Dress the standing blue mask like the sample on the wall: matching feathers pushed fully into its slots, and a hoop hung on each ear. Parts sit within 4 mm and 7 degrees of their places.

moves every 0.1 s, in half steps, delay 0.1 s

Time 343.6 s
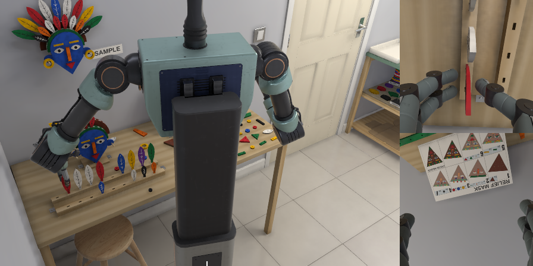C536 R526695627465561572407488465126t500425646i512574647m488574647e578705529 L355781541500600500553500415019t500519645i512483646m488482646e382690473

Lt500496500i500505500m500504500
Lt500496500i500505500m500504500
Lt500496500i500505500m500504500
Lt500496500i500505500m500505500
Lt500496500i500505500m500504500
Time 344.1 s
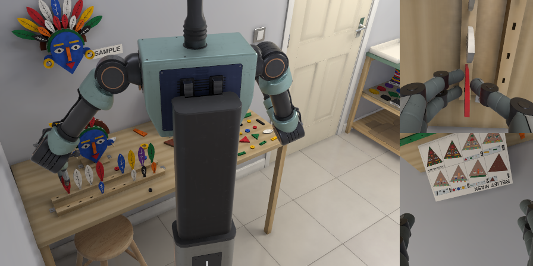C536 R526695627465561572407488465126t500425646i512574647m488574647e578705529 L356781540500600500553500415006t500512645i512490647m488489646e382690473

Lt500496500i500505500m500505500
L500494498t500496500i500504500m500505500
L500476498t500497499i500503499m500502499
L500452502t500489495i500509496m500507496
L494430515502500499500t500482490i500514492m500513493
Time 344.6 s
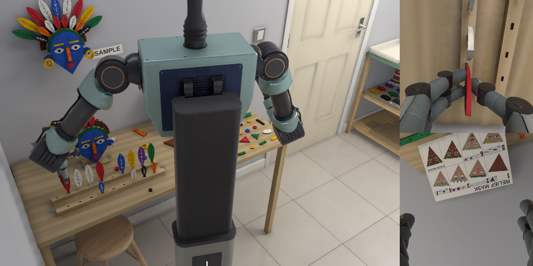C536 R526695628465561572407488465126t500425646i512574647m488574647e578705529 L355778541500600500553500415001t500510646i512493647m488492647e381689472

L489420528504500493500t500480489i500516492m500515493
L483412545505500489500i500516492m500515493
L476412558506500485500
L472408565508500483500
L472410563508500483500
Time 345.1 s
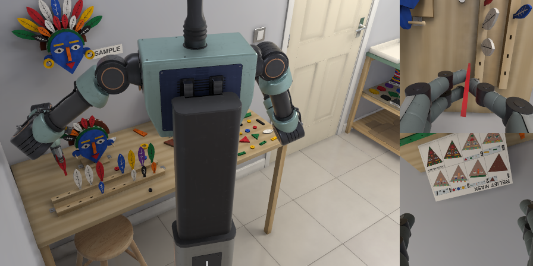C536 R526695628465561572407488465126t500425646i512574647m488574647e578705529 L350755553510599505553499415000t500509645i512494646m488493646e368676477

L471408561511500482500
L472410557512500482500
L473406559514498483500
L475410560517498481500
L482422566521498480500
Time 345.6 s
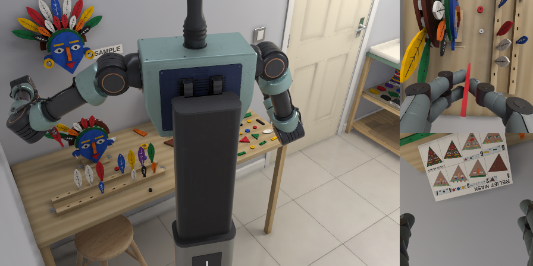C536 R526695627465561572407488465126t500425646i512574647m488574647e578705529 L343731570526595516553500415000t500509645i512494646m488493646e363671490

L491444570524498479500
L503484573521496480500
L513516573518496484500
L519534558513498491500
L518534537509498496500
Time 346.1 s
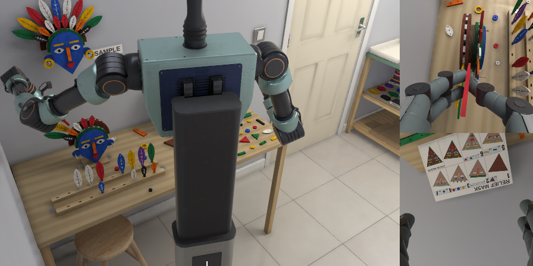C536 R526695628466561572407488465126t500425646i512574647m488574647e578705529 L343728589541585533556505417000t500509645i512494646m488493646e368676506

L511520515
L506506501502500500500
hold
hold
hold
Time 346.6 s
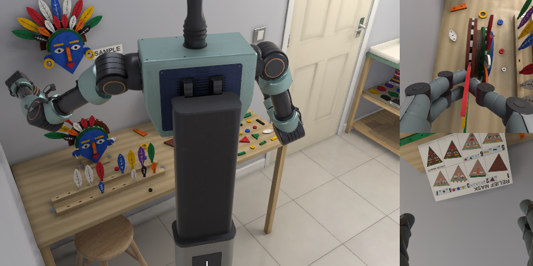C536 R526695627465561572407488465126t500425646i512574647m488574647e578705529 L345731591541585535556507417000t500509645i512494646m488493646e370677508

hold
L502498499497494497500
L502496499493488494500
L504498499495490495500
L506502499
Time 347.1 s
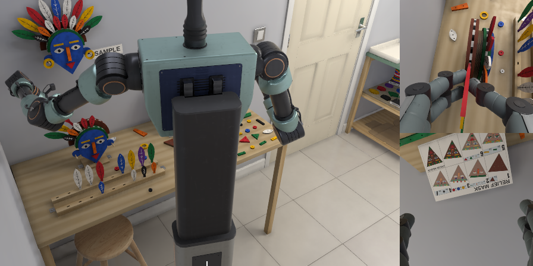C536 R526695627465561572407488465126t500425646i512574647m488574647e578705529 L345731592541584534561502421000t500509645i512494646m488493646e370677509

L506504499
L504504501
L504502501
L504502499
L506504499
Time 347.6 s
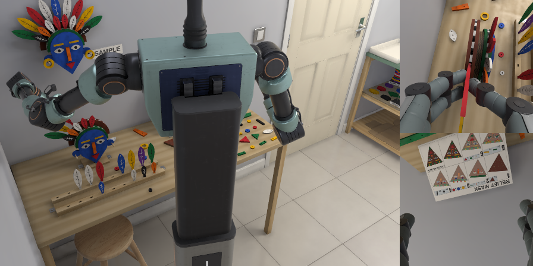C536 R526695628465561572407488465126t500425646i512574647m488574647e578705529 L346732592542584534561502421000t500509645i512494646m488493646e370678509

L506504499
L506502499
hold
hold
L500496498
L499492496
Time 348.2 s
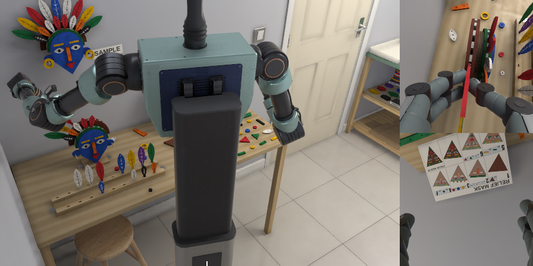C536 R526695627465561572407488465126t500425646i512574647m488574647e578705529 L346733592541584534561502421000t500508644i512494646m488493646e371678509

L499492496
hold
L503498497
L504500499
L506504499
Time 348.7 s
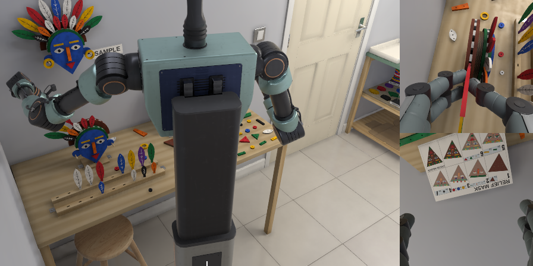C536 R526695627465561572407488465126t500425646i512574647m488574647e578705529 L345732592541584534561502421000t500509644i512494646m488493646e370678509

L508504502
hold
L502500499
hold
hold
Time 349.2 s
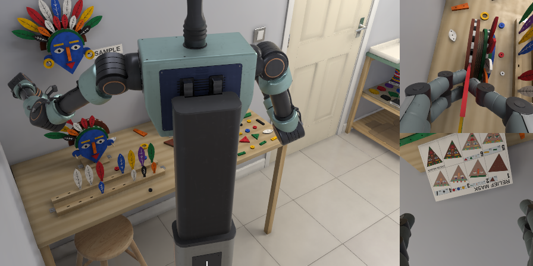C536 R526695628465561572407488465126t500425646i512574647m488574647e578705529 L346733592541584534561502421000t500509644i512494646m488493646e371679509

hold
hold
L505496497
hold
Li500517491
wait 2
L508508502
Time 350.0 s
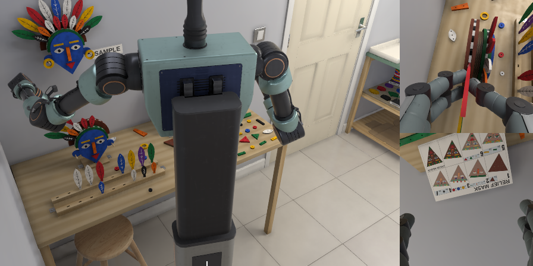C536 R526695627465561572407488465126t500425646i512574647m488574647e578705529 L346733592541584534561502421000t500509644i512494646m488493646e371679509

L513518505
L515520506
L511514505
L508508502
L504500499
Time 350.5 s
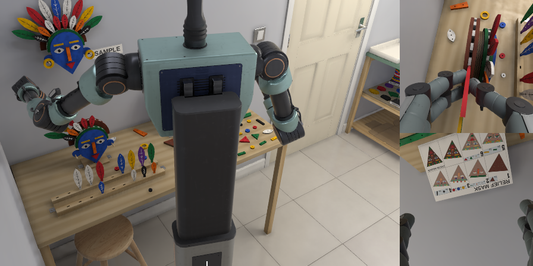C536 R526695627465561572407488465126t500425646i512574647m488574647e578705529 L348737594541584534561502421000t500509644i512494646m488493646e373681511

hold
hold
Lt500486493i500513494m500511495
L502498499t500495498i500504498m500504499
Lt500501500i500499500m500499500
L502498499t500502500i500498500m500498500
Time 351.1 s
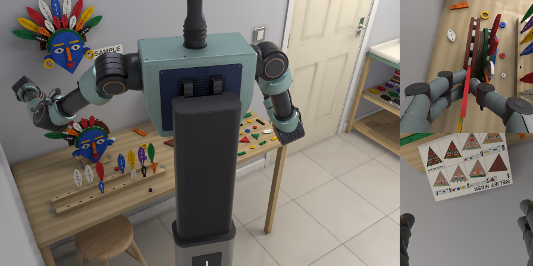C536 R526695627465561572407488465126t500425646i512574647m488574647e578705529 L348737594541584534561502421000t500509645i512493646m488492646e373681511

L502496499t500503500i500497500m500497500
L501492496t500504500i500496500m500496500
L492478492t500510500i500489500m500491500
L481460485500500502500t500507500
L477444478497500503500i500493500
L476438472494502507500
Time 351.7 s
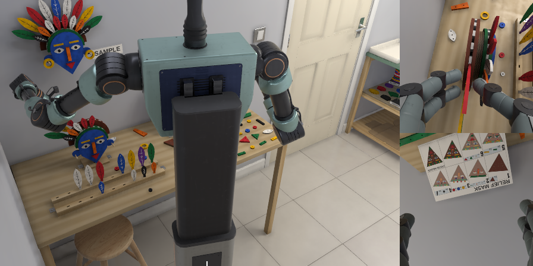C536 R526695628465561572407488465126t500425646i512574647m488574647e578705529 L346732592541585534561502421019t500519645i512483646m488483646e370677508

L484448465491504512500
L498466458488504518500t500501500
L515494448482504522500
L529524441480504524500
L539548433480506522500
